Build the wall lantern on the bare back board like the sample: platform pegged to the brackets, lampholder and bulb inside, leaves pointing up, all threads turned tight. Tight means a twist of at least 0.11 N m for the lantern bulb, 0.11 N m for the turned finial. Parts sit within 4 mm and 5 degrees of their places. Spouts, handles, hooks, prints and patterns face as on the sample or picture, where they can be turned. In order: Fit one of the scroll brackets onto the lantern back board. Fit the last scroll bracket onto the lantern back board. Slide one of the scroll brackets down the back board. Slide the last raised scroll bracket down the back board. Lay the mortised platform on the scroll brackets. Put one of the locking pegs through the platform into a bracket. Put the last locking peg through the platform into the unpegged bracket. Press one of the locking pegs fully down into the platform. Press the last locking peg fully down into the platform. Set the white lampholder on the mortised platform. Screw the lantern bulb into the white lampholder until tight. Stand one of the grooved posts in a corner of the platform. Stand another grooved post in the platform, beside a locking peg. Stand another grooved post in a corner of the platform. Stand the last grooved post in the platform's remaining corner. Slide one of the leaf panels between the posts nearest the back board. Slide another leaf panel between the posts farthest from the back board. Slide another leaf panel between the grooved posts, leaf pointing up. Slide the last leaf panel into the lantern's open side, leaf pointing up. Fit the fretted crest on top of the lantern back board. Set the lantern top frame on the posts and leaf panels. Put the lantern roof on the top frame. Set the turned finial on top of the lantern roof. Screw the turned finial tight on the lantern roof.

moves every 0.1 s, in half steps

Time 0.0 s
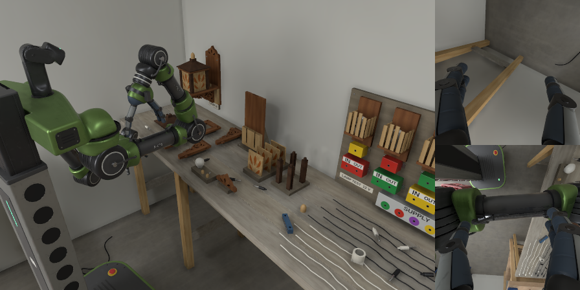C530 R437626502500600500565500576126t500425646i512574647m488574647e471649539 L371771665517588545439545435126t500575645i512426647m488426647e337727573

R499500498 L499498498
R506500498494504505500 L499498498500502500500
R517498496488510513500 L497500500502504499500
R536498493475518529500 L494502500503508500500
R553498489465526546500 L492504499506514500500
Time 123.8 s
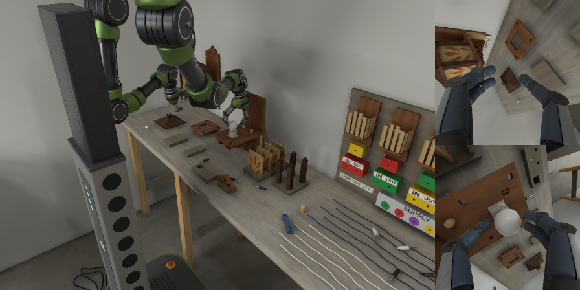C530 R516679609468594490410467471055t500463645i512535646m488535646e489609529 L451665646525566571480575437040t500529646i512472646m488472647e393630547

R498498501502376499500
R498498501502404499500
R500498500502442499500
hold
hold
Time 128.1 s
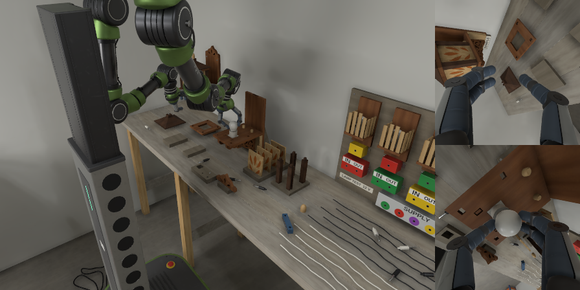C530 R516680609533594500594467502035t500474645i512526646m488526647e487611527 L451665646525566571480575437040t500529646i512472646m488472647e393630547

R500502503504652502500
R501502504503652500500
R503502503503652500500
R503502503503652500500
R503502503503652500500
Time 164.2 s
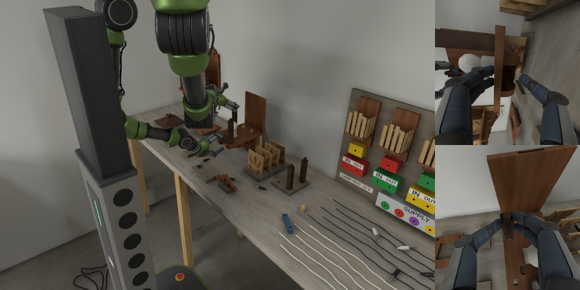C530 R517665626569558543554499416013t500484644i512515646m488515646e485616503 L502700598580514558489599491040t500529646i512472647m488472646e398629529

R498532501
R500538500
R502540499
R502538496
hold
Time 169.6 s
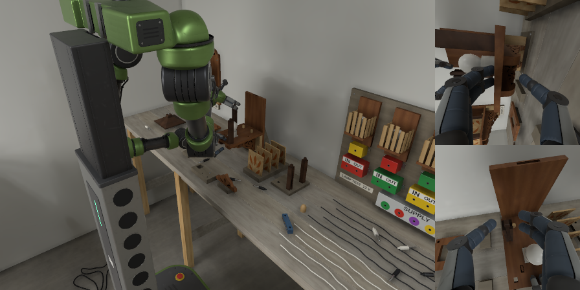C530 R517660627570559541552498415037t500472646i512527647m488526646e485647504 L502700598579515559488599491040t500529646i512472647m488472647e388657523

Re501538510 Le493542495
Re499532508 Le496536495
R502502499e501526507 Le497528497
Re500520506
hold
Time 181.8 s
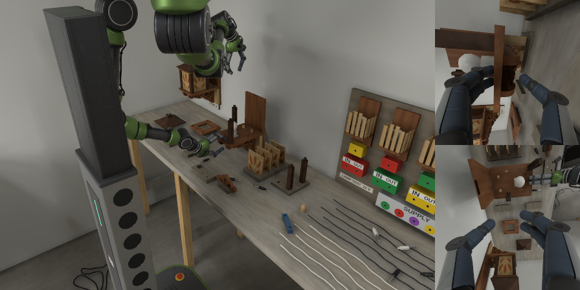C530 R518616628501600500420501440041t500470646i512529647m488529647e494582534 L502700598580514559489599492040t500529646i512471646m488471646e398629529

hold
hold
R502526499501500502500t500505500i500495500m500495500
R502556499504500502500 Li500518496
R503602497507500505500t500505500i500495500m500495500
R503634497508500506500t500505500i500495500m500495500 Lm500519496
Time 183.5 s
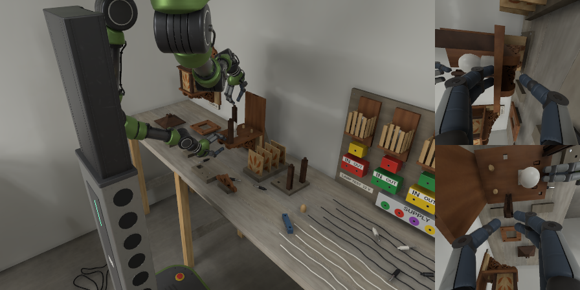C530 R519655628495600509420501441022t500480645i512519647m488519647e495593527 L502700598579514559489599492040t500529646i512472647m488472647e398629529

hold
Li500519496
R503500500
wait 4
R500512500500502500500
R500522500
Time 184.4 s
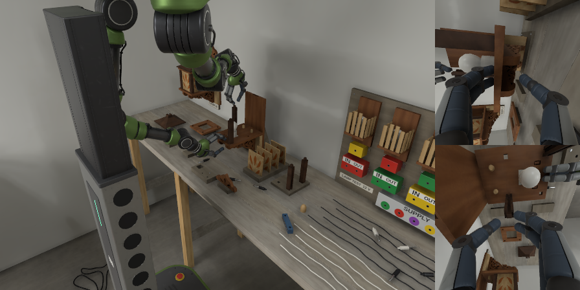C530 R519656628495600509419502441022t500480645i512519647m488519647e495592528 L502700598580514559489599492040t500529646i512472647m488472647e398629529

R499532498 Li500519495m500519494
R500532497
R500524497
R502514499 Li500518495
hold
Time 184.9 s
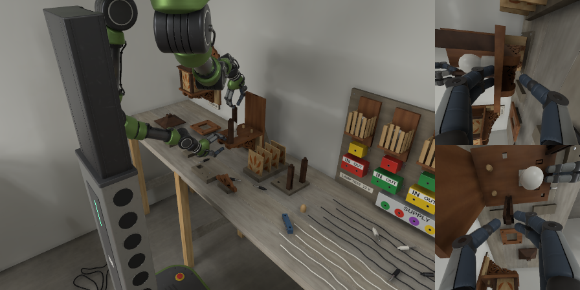C530 R519661628495600509419501441022t500480645i512519647m488519647e495591528 L503700598580514559489599492039t500529646i512472647m488472646e398629529

hold
hold
Rt500504500i500496500m500495500
Rt500505500i500495500m500494500 Lm500518495
Rt500505500i500495500
Rt500505500i500495500m500494500
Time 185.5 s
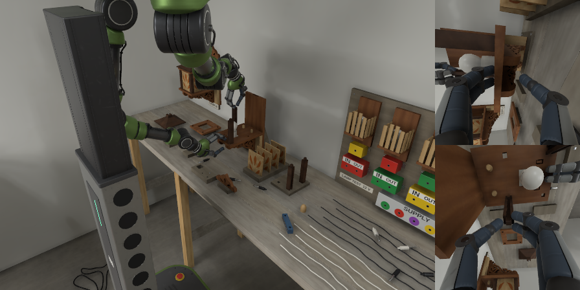C530 R519661628496600509419502441013t500484645i512515647m488514647e495591528 L503700598580514559489599492039t500529646i512472646m488472646e398629529

Rt500505500i500495500m500494500
Rt500505500i500495500m500499500
Rt500505500i500494500 Li500517495
Rt500502499i500498499m500497499
Rt500504498i500495498m500494498 Lm500518496
Rt500507496i500493496m500492497
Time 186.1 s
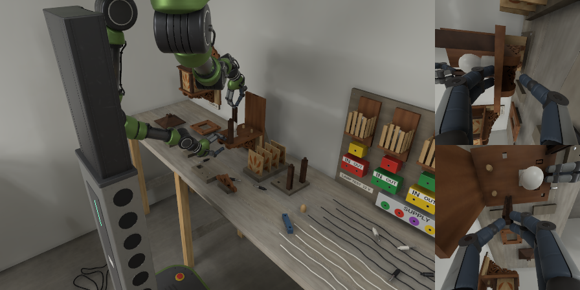C530 R519661628495600509419501441005t500488645i512512647m488509646e495591528 L503700598580514559489599491039t500529646i512472646m488472646e398629529

Rt500508496i500492496m500493497
Ri500491496
Rt500505498i500492497m500498499
Rm500499500
Rm500500501 Li500517496
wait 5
R503502500
hold
Lm500518495
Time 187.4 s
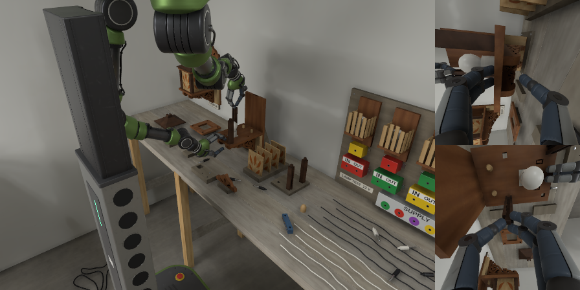C530 R519661628495600509419501441003t500489645i512513647m488506646e495591528 L502700598579514559489599492040t500529646i512472646m488472647e398629529

Rt500506498i500490496m500499500
Ri500489496
Rt500507497m500498499
R500502500500500497500
hold
R499502498499498498500m500499500
R499504496500496500500
hold
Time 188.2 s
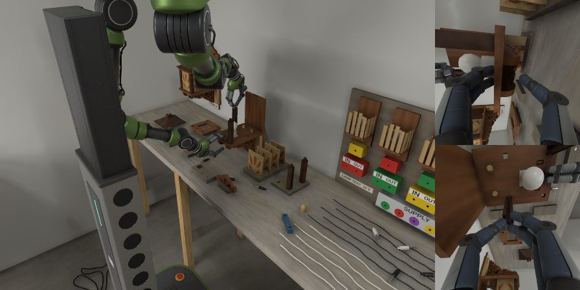C530 R519660628496600508419502441002t500490644i512513647m488506645e495591528 L502700598579514559489599492040t500529646i512472646m488472647e398629529

Rt500506498i500488495
hold
R502502499500498500500
hold
hold
hold
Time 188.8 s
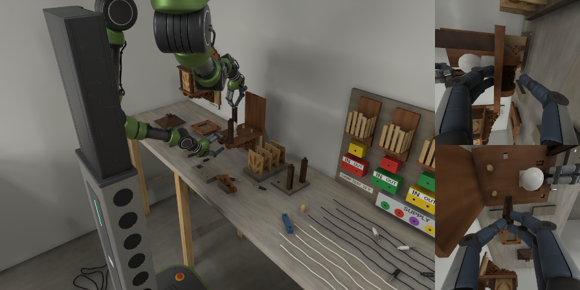C530 R519660627496600509420502440002t500490644i512513647m488506646e495592528 L502700598579514559489599492040t500529646i512472646m488472647e398629529

Rt500504499i500490496
Rt500501500i500497499
R500500500t500499500i500501500m500501500
Rt500498500i500503500m500503500
Rt500497500i500504500m500504500
Rt500496500i500505500m500505500
Rt500493500i500506500m500511501
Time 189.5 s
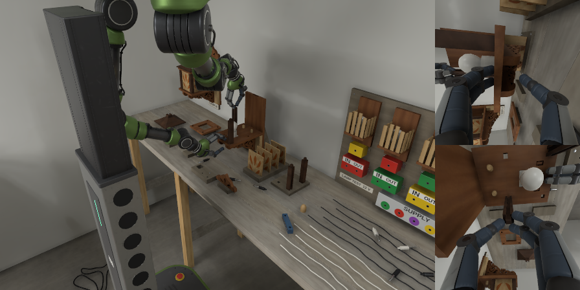C530 R519661627496600508420502440010t500486645i512517647m488510646e495592528 L502700598580514559489599492040t500529646i512472646m488472647e398629529

R502500499i500504500
Rt500495501i500502500
Ri500500499
Rm500502500
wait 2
R503500497503500500500
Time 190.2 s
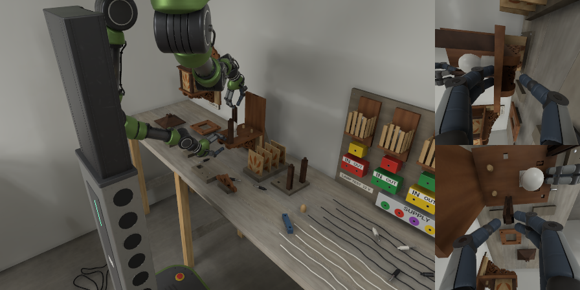C530 R519661627496600509420502440022t500480646i512519646m488519646e495592528 L502700598579514559489599492040t500529646i512472646m488472647e398629529

R503502497504500502500
R505502496
hold
hold
hold
Rt500505500i500497500m500496500
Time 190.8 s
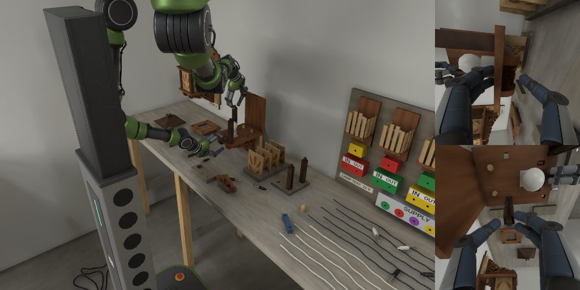C530 R519661627495599510420502440022t500480646i512519646m488519646e495594526 L502700598579514559489599492040t500529646i512472646m488472647e398629529

Rt500506500i500496500m500495500
Ri500496500 Li500517496
Rt500506499i500496500m500495500
Rt500506500i500496500m500495500 Lm500517495
Ri500496500m500498500
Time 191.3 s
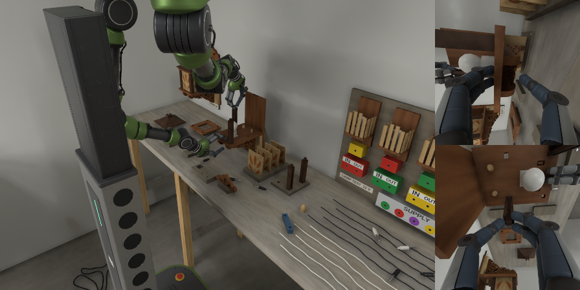C530 R519661627495599510420502440010t500487645i512515646m488514647e495594526 L502700598579514559489599492040t500529646i512472646m488472647e398629529

Rt500505500i500496500m500501500
Rt500502499i500499500m500498499
Rt500505497i500496498m500495498
Rt500507496i500493497m500493498
Rt500508496i500492497m500493498
Rm500495498
Rt500506498i500493498m500496499
Rt500505498i500494498m500498499
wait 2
R498500501
R498500501500502500500
hold
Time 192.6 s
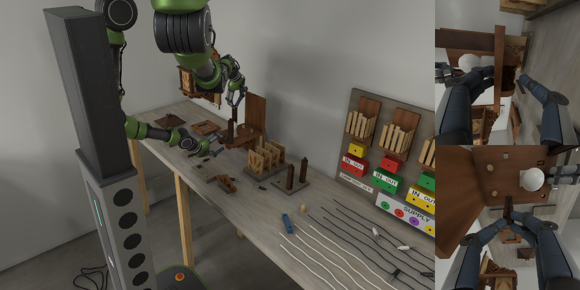C530 R519661627495599510420502440005t500490645i512514647m488511646e495594526 L503700598580514559489599491040t500529646i512472646m488472646e398629529

hold
Lm500518496
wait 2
Rt500502499i500497499m500499500
Rt500501500i500499500m500499500
Rt500498500i500502500m500502500
Rt500497500i500503500m500503500
Rt500496500i500505500m500504500
Rt500492500i500506500m500507500
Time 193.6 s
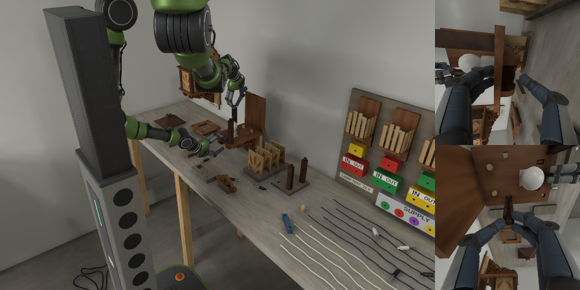C530 R519661627495599510420502440010t500487645i512516647m488514646e495593527 L502700598579514559489599491040t500529646i512472647m488472647e398629529

Ri500503500m500505500
hold
hold
Rt500499500
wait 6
R502480499t500491500i500508500m500509500
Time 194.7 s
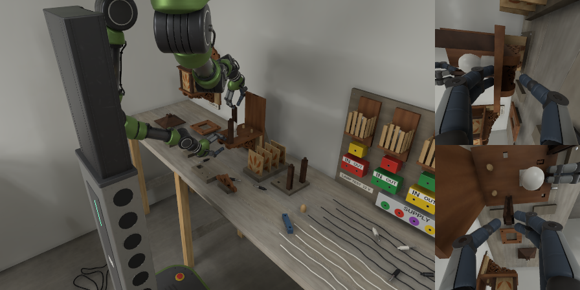C530 R519661627495599510420502440022t500480645i512519647m488519646e495593527 L502700598579514559489599491040t500529646i512472647m488472647e398629529

R503462497503504503500t500489500i500510500m500511500
R506456492509514513500
R515464484515526527500
R530482467521540540500
R542494454527552550500
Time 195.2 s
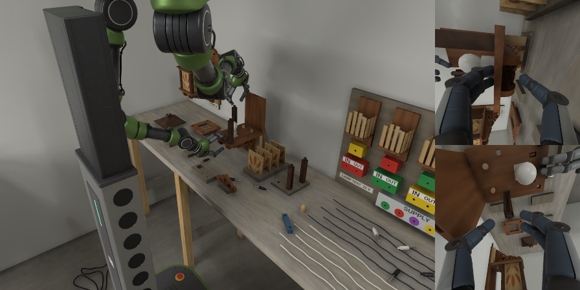C530 R521654625484597519412495452043t500469645i512529647m488529646e497598522 L502700598580514559489599491040t500529646i512472647m488472647e398629529

R550506439530558556500 Lm500518495
R554512430529562559500
R556516423531564561500
R555518419529566562500
R552520416528566560500
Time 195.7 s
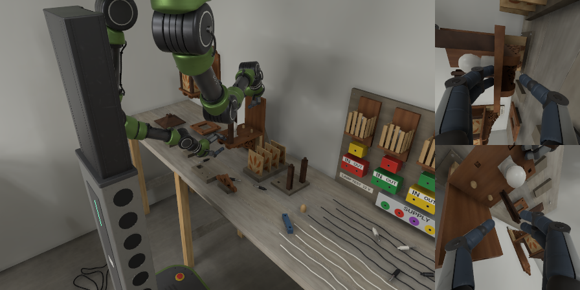C530 R530656614465582546406469484043t500469645i512529647m488529646e503613505 L503700598580514559489599491040t500529646i512472647m488472646e398629529

R551520415528566560500
R548520414527568559500
R546520416527568559500 L495516497
R542518417525568560500
R540518418525568560500
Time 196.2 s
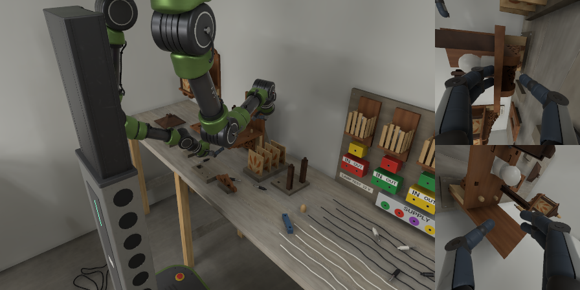C530 R540659597466553577429432516043t500469645i512529647m488529646e502623485 L503700598579514559489599491040t500529646i512472647m488472646e398629529

R539518419525568560500
R536518419524568559500
R535518420522568560500
R533516422522568560500
R531516426524568561500
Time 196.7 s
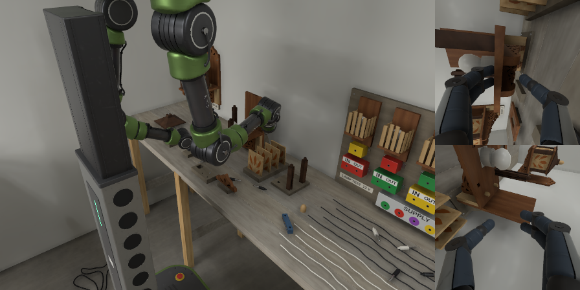C530 R547662582489531595472408527043t500469645i512529647m488529646e495629468 L503700598579514559489599491040t500529646i512472647m488472646e398629529

R530516427524568561500 Lm500518495
R528518428522568563500
R530518430522566563500
R528518431522566563500 Li500518496
R528520434522566563500
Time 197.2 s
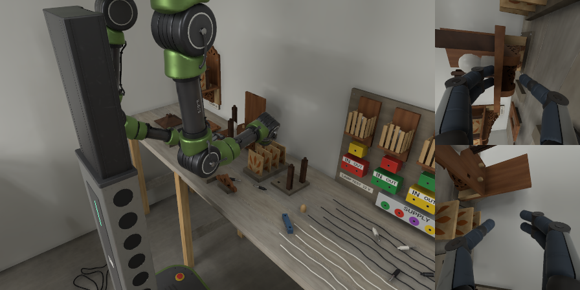C530 R553665568523519596521403514043t500469645i512529647m488529646e487631456 L503700598579514559489599491040t500529646i512472647m488472646e398629529

R528520437521566564500
R529522438521564564500
R530524440522564566500
R530526443522562566500
R531528444523562567500
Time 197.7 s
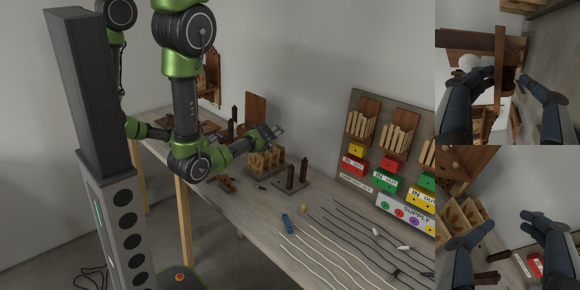C530 R560669556553523582560422484043t500469645i512529647m488529646e480631449 L503700598579514559489599491040t500529646i512472647m488472646e398629529

R534532447523562567500
R535536449524560569500 Lm500518496
R536540450524560569500
R539544451526558570500
R542548451526558570500 Li500517496
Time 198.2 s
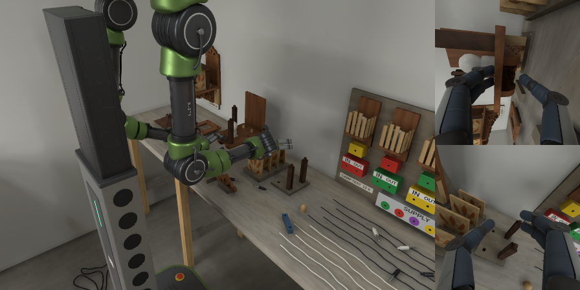C530 R566675547567537564574455450043t500469645i512529647m488529646e477631447 L503700598579514559489599491040t500529646i512472647m488472647e398629529

R545554454526554567500 Li500517495
R546554455526552564500
R541550462523544554500 Lm500518495
R534542469519534544500
R523528480511522528500
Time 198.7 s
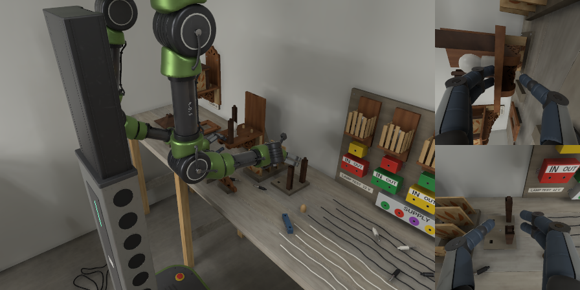C530 R575686538566557549562496422043t500469645i512529647m488529646e480631450 L503700598579514559489599491039t500529646i512472647m488472647e398629529

hold
R506506498502504506500
hold
Li500516495
R498502501 Lm500517495
hold
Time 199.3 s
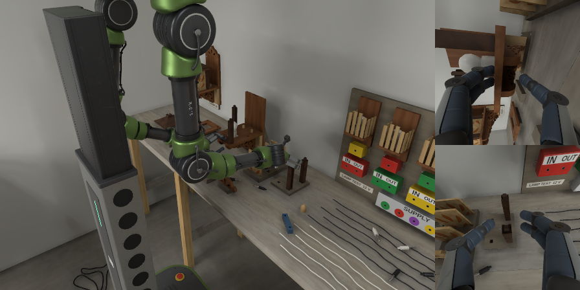C530 R576687537565559548560500420043t500469645i512529647m488529646e481631450 L503700598579514559489599491039t500529646i512472646m488472647e398629529

R498506501t500504500i500495500m500496500 Li500516496
R498528504t500505500
R497554505498498501500t500505500i500494500m500495500
R497566505t500505500i500494500m500496500
R498562504t500505500i500494500m500496500
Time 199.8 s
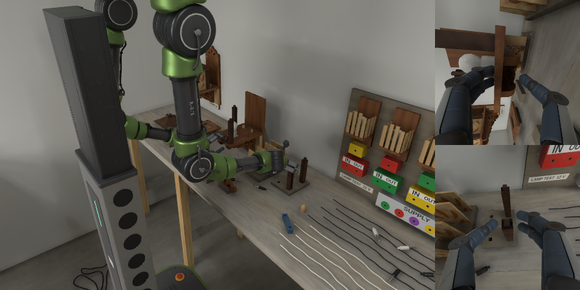C530 R575695537564559549560500420031t500475645i512522647m488524646e482631451 L503700598579514559489599491039t500529646i512472646m488472646e398629529

R500542503t500505500i500494500m500496500
R498524501t500505500i500494500m500496500
Rt500505500i500494500m500496500
Rt500505500i500494500m500496500
Rt500505500i500494500m500496500
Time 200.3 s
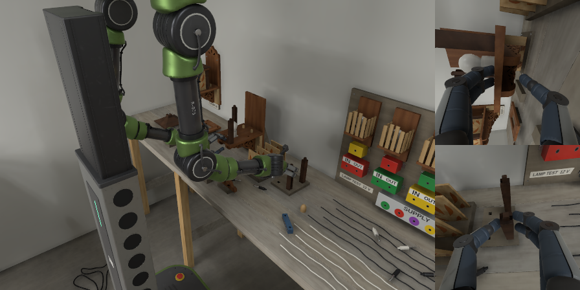C530 R575699537564559549560500420018t500482646i512516647m488519646e484631453 L503700598579514559489599491039t500529646i512472646m488472646e398629529

Rt500499500i500499499m500496500 Li500515497m500516496
Rt500499500m500496500
Rm500495500
Rt500503499i500498499m500501500
Rt500514494i500489496m500493497
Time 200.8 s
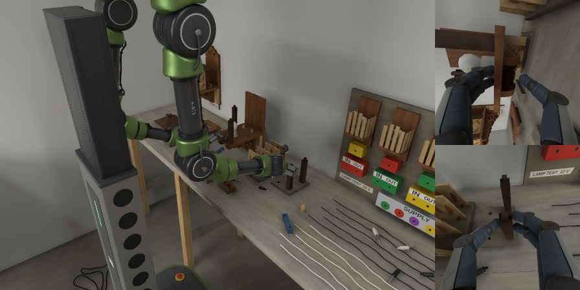C530 R575699537564559549560500420018t500481646i512515647m488516647e484631453 L503700598579514559489599491040t500529646i512472647m488472647e398629529

Rt500525488i500481492m500484493
Rt500531483i500475488m500476489
Rt500529485i500475488
Rt500527486m500476489
R500500503i500474488 Li500516496
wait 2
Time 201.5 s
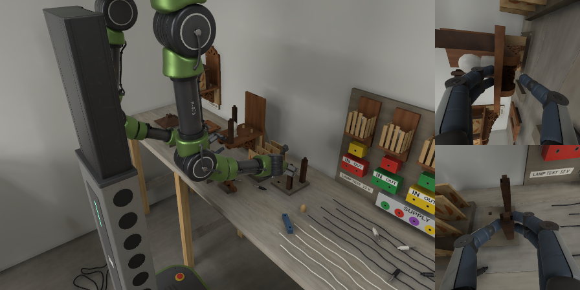C530 R575699537564559549560500420013t500485644i512514646m488516646e484631453 L503700598579514559489599491040t500529646i512472647m488472647e398629529

R500478503
R498454504
R485430516
R468416530
R450404556
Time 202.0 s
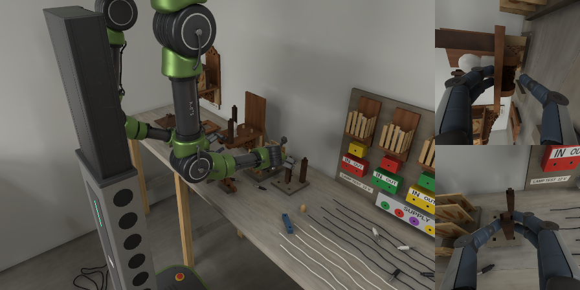C530 R573690539564559549560500420013t500485644i512514646m488516646e481631451 L503700598579514559489599491040t500529646i512472647m488472647e398629529

R437396580
R432390603497498500500
R431390617494498502500
R434392625490496506500
R435396630487496509500 Lm500517495
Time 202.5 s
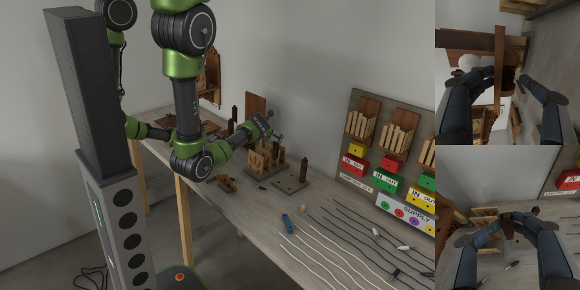C530 R560668560563562547562497421013t500485644i512514646m488516646e482631451 L503700598579514559489599491040t500529646i512472647m488472647e398629529

R433400631484496509500
R432404632482498507500
R426408632480498507500
R420412631480498507500
R409418628478500505500
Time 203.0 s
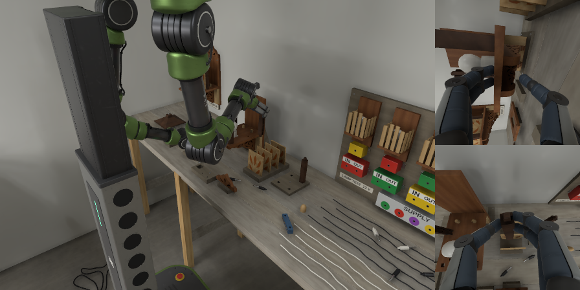C530 R546651585559570540563490423013t500485644i512514646m488516646e491630469 L503700598579514559489599491040t500529646i512472647m488472646e398629529

R398426624477502504500 Li500517496
R383438616479506500500
R370454606480508496500
R354476591488510492500
R345500575495512488500t500526487i500474487m500476488
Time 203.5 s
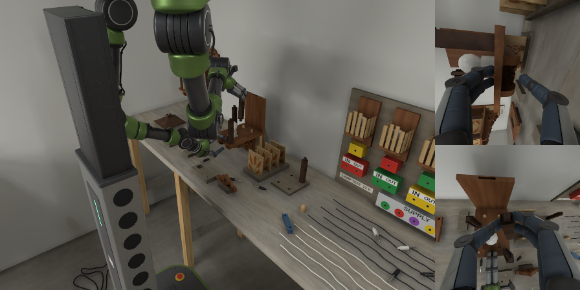C530 R525641604561574528560480423013t500485644i512514646m488516646e489622493 L503700598579514559489599491040t500529646i512472647m488472646e398629529

R344534552508514485500
R351564532524514485500 Lm500517496
R375592514538510489500
R408608503546506492500
R442604497543500498500
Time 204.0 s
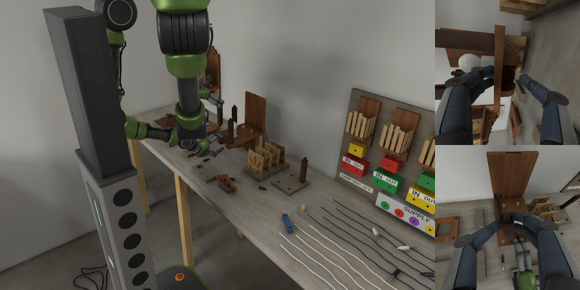C530 R499653611570564532551486415013t500484644i512514646m488515646e479622493 L502700598580514559489599491040t500529646i512472647m488472646e398629529

R471586496533498501500
R487556498
R496532498
hold
hold
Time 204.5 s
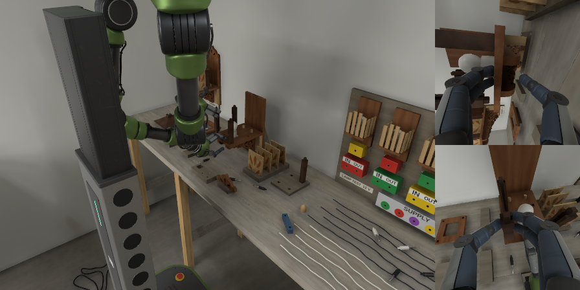C530 R495664611569559541552499414013t500484644i512514646m488515646e478624488 L502700598579514559489599491040t500529646i512472647m488472646e398629529

R502502499500498500500
R503500500
hold
hold
R502508499
R502516499500502497500
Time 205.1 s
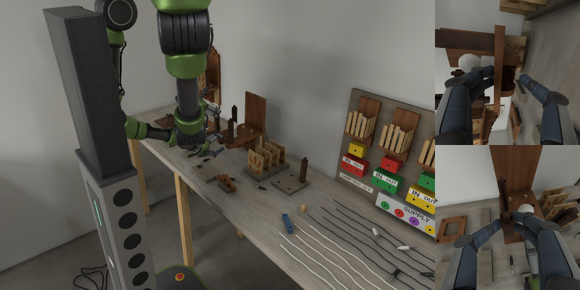C530 R495664611569559542552499415013t500484644i512514646m488515646e478624487 L502700598579514559489599491040t500529646i512472647m488472646e398629529

R502526499
R503532500 Lm500518496
R501536502
R502538499
R502534499
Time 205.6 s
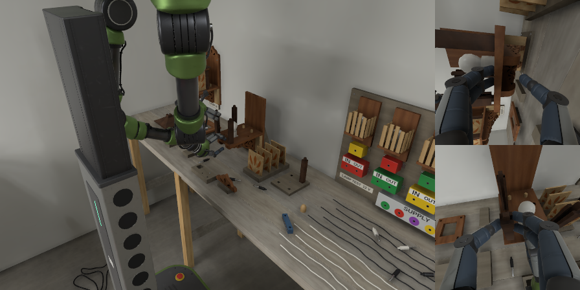C530 R495668611571557542552499414013t500484644i512514646m488515646e478624488 L502700598579514559489599491040t500529646i512472647m488472647e398629529

R503528497t500525488i500474487 Li500517495
R506514498 Lm500517495
R505506496t500528485i500476489m500478490
R505504496
hold
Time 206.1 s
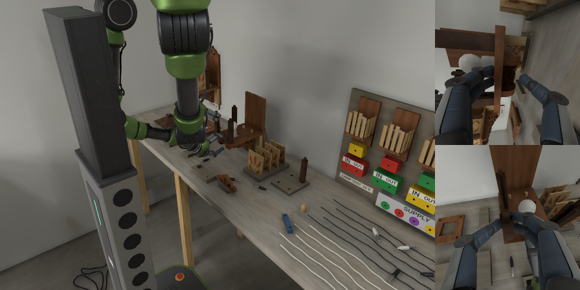C530 R495669611571557542552498414013t500484644i512514646m488516646e478624488 L502700598579514559489599491039t500529646i512472646m488472647e398629529

hold
hold
R506504498
R507504496
Li500516496
hold
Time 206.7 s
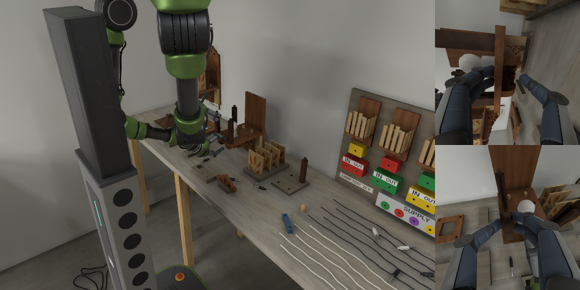C530 R495669610570558541552498414013t500484644i512514646m488516646e478624488 L503700598579514559489599491039t500529646i512472646m488472647e398629529

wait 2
R503502500t500515494i500487495m500488496
R501500502t500499500i500499500m500499500
Rt500498500i500501500m500501500
Rt500497500i500502500m500503500 Lm500516496
Rt500497500i500504500m500504500
Rt500492501i500510500m500508500
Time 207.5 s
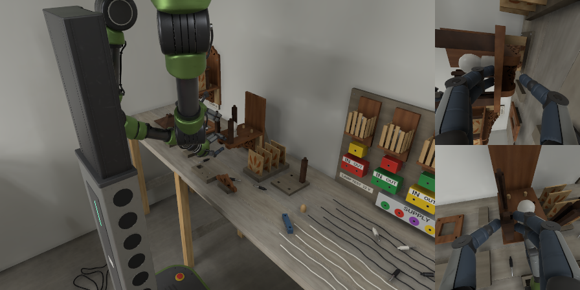C530 R496669610570558541552498414020t500481644i512517647m488519646e478624488 L503700598579514559489599491039t500529646i512472646m488472647e398629529

Rt500491501i500510500m500508500
Rt500493501
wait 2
Rm500501500
hold
R502502499
Li500515497
Lm500515496
